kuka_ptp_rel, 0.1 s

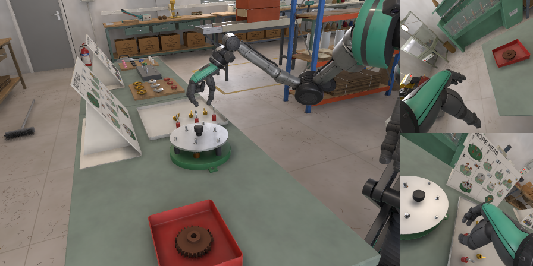R joints -8 36 59 110 39 -89 2, 317 -635 118, 1 0 -100, 80 -60 1, 28, tips 15 25 125, 24 68 126, 6 68 125, -10 40 66, -22 39 59. L joints 105 29 -78 115 65 -97 82, 461 1 263, 0 0 -100, -100 0 0, 96, tips 15 12 123, 21 -106 124, 4 -106 125, -13 -107 122, -28 -104 102. Torso joints 235. Camera 891 87 468, -54 -71 -46, -77 63 -6

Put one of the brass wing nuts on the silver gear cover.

R: PTP_REL {A1 -0.76, A2 -0.21, A3 2.66, A4 -2.60, A5 1.13, A6 0.98, A7 -3.30}
